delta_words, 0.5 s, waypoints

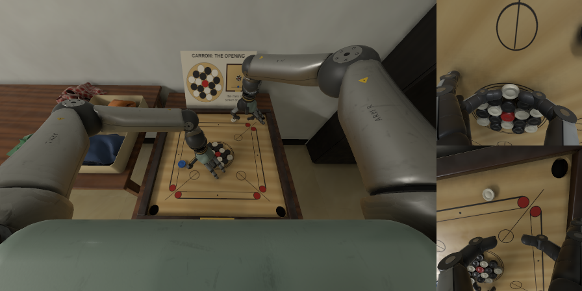R 136 588 546, 0 100 5, 100 1 -10, 37, tips 0 -28 129, 23 101 130, 0 26 130, -23 103 129. L -51 675 328, 15 99 4, -69 8 72, 24, tips 0 23 129, 23 -87 140, 0 -19 131, -23 -88 140. Base. Head 0 57. Camera 682, 0 84 54, 100 0 0

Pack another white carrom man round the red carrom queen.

R left 20 down 32 away 37 tipaway 6 tipright 1 open 1t500500500i500501499m500500500r500500500 L left 1 down 2 near 1 open 11t500506500i500496497m500493500r500497497 B500500500
